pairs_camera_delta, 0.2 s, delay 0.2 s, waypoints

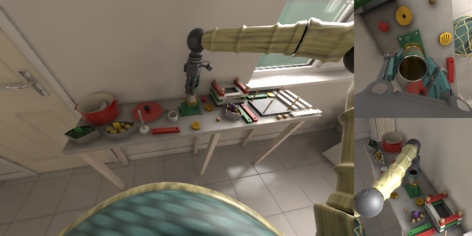R 84 -164 662, -1 70 72, -43 64 -63, 57. Camera 520, 0 -70 -71

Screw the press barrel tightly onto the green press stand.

position x=+0 y=+2 z=+3 grip=-9
